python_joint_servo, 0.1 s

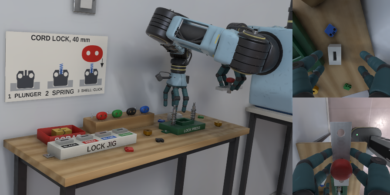R joints 110 58 -99 129 -77 89 70, 365 -179 146, 0 0 -100, -100 0 0, 29, tips 19 -23 130, 19 23 131, -19 23 131, -19 -23 131. L joints 103 14 -112 86 -75 73 43, 480 19 56, 0 0 -100, 91 -41 0, 75, tips 18 46 131, 19 -46 131, -19 -46 131, -19 46 131. Torso joints 642. Base. Camera -417 1114 360, 68 -71 -19, -71 -70 9
right.servo_j([1.918, 1.013, -1.732, 2.247, -1.346, 1.562, 1.218])
right.gripper.move(0.029)
right.move_thumb(0.019, -0.023, 0.130)
right.move_index(0.019, 0.023, 0.131)
right.move_middle(-0.019, 0.023, 0.131)
right.move_ring(-0.019, -0.023, 0.131)
left.servo_j([1.799, 0.248, -1.955, 1.498, -1.317, 1.269, 0.749])
left.gripper.move(0.075)
left.move_thumb(0.018, 0.046, 0.131)
left.move_index(0.019, -0.046, 0.131)
left.move_middle(-0.019, -0.046, 0.131)
left.move_ring(-0.019, 0.046, 0.131)
torso.move(0.642)
base.move(0.000, 0.000, 0.000)

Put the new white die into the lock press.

right.servo_j([1.919, 1.013, -1.731, 2.247, -1.344, 1.563, 1.218])
right.gripper.move(0.014)
right.move_thumb(0.019, 0.000, 0.121)
right.move_index(0.019, -0.015, 0.110)
right.move_middle(-0.019, -0.015, 0.110)
right.move_ring(-0.019, 0.015, 0.110)
left.servo_j([1.793, 0.245, -1.960, 1.496, -1.321, 1.264, 0.750])
